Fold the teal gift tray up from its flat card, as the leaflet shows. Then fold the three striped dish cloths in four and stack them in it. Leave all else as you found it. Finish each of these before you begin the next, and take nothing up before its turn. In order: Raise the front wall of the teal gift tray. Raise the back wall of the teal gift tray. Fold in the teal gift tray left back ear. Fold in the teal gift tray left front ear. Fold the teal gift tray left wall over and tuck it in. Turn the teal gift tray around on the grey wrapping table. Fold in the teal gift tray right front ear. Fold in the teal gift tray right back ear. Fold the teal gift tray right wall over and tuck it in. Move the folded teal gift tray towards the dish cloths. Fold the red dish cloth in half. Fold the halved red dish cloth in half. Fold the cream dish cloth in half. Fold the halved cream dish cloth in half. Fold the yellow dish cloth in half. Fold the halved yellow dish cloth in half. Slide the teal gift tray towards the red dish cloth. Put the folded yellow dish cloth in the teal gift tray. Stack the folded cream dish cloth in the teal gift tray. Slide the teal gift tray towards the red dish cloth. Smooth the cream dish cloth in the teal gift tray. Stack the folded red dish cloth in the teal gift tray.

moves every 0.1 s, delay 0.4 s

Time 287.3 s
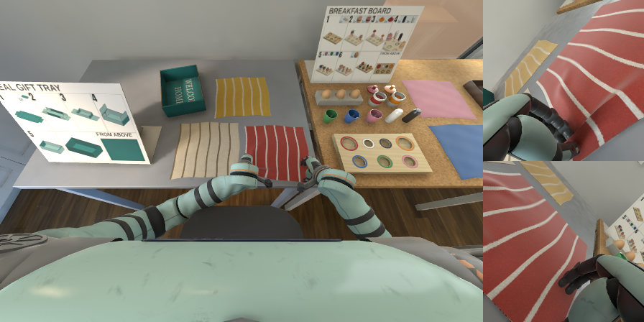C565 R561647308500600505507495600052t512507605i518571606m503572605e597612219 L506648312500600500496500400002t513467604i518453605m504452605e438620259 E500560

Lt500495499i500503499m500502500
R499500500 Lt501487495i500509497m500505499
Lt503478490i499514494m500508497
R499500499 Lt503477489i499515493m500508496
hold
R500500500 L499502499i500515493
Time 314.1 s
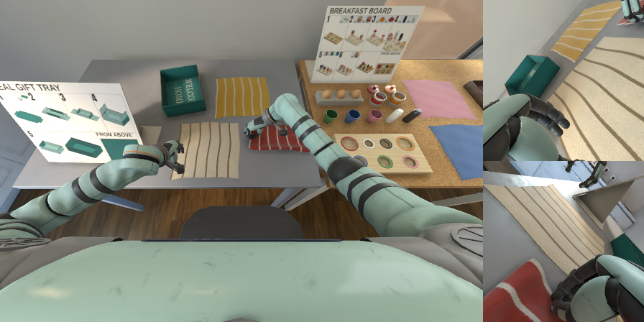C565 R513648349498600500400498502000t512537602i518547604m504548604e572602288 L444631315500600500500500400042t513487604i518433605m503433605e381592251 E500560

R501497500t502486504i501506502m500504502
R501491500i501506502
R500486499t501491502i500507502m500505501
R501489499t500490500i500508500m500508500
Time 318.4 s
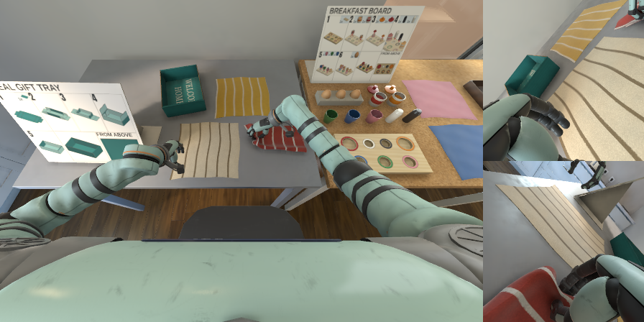C565 R519649349496600501400496502005t515538598i517552602m503559603e576603286 L444631315500600500500500400042t513487604i518433605m503433605e381592251 E500560

R504503498t499488503i500506502
R504504498t499489502i500505501
Rt499489502i500505501m500500501
Rt499488502
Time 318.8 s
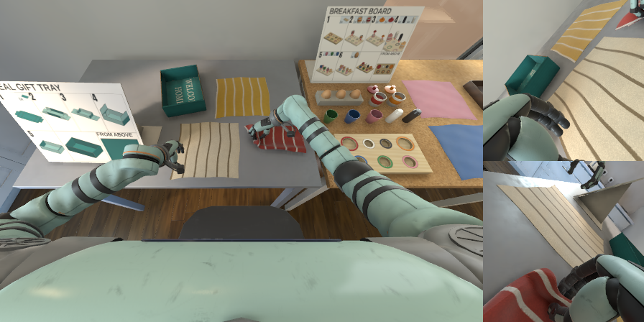C565 R520648349496600501400496502016t514529602i518555604m503558604e576603286 L444631315500600500500500400042t513487604i518433605m503433605e381592251 E500560

Rt499488502
Rt500488502
R503505499t500495501i500496500m500497500
R504504499t501503500i500494499
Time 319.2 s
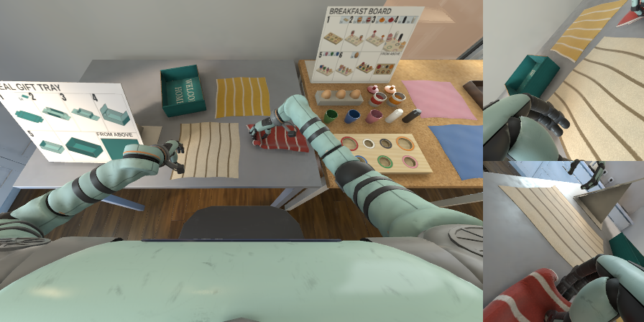C565 R520648349496600501400496502022t513525603i517559605m503559605e577603286 L444631315500600500500500400042t513487604i518433605m503433605e382592251 E500560

R505504499t502515496i500487497m500494498
R504503499t503526490i499482494m500491497
R503502499t503528487i499482493m500490496
R503501499i499485494m500492498
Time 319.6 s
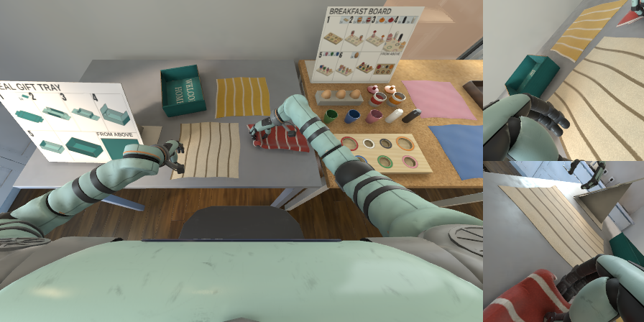C565 R521648349497600501400497502023t513523604i518560606m503558605e577603286 L444631315500600500500500400042t513487604i518433605m503433605e382592252 E500560

R503501498t503519490i500485494
R503502498t503519490i500484494m501493498
R503502499t503520489i500483493
R504503499t503521489m501492498
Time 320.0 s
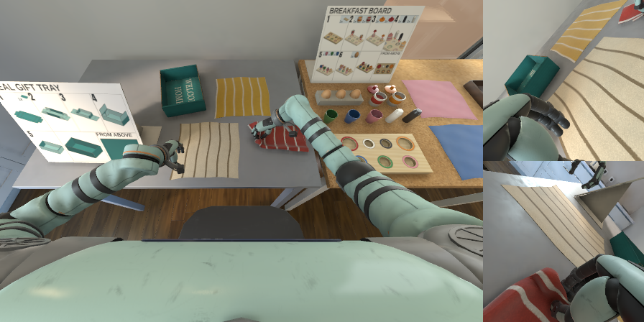C565 R521649349496600501400496502001t513537601i517550603m503550603e577603285 L444631315500600500500500400042t513487604i518433605m503433605e381592251 E500560

R504503499i500482493
Ri501482492
Rt504522488m500492497
Ri503481492m500492497
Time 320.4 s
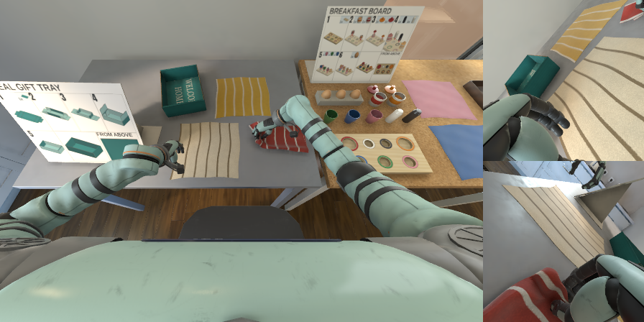C565 R522649349496600501400496502000t513537601i516550604m504549603e578603285 L444631315500600500500500400042t513487604i518433605m503433605e381592251 E500560

hold
hold
Rm501492497
hold
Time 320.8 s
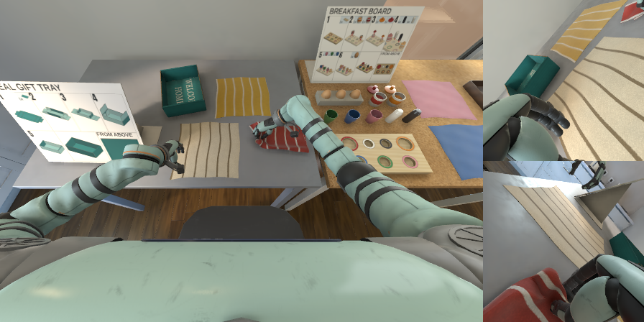C565 R523649349496600501400496502000t513537601i515550604m503549603e578603285 L444631315500600500500500400042t513487604i518433605m503433605e382592251 E500560

R502498499
R504496499499500499500
R504494499499500498500t503523487i501481491m500491496
R503491498
R502489498500500499500
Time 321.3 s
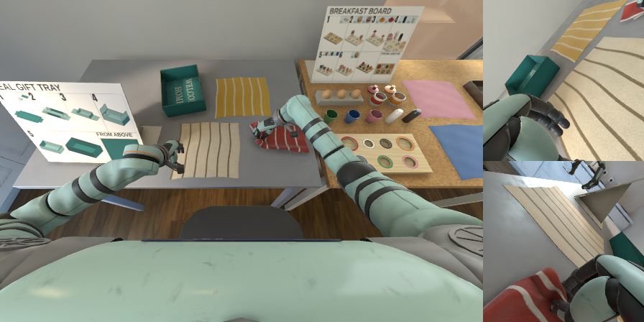C565 R523649349496600501400496502000t514537601i516550604m504548603e578603285 L444631315500600500500500400042t513487604i518433605m503433605e382592251 E500560

R502488499500500499500
R503488500500500498500
R503489499
R502492499499500499500
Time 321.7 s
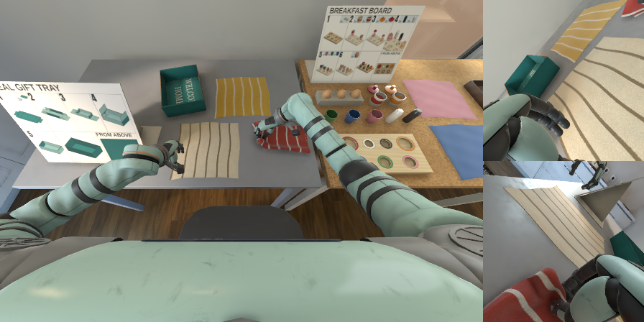C565 R524646348498600500400498502000t513537601i514550604m504548604e580602285 L444631315500600500500500400042t513487604i518433605m503433605e381592251 E500560

R501495499
hold
hold
hold
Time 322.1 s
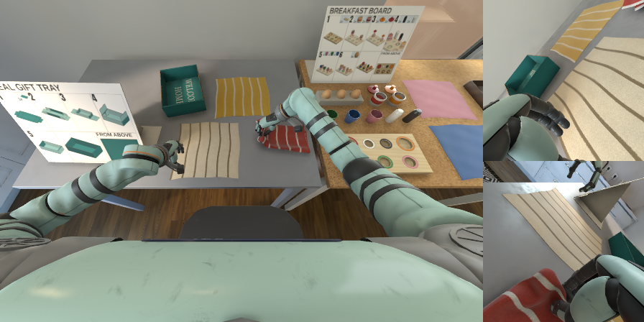C565 R525642348500600500400500502000t513537602i514550604m504548604e581600287 L444631315500600500500500400042t513487604i518433605m503433605e381592251 E500560

hold
R504495499501500501500
R508491499501500502500
R510490499500500503500
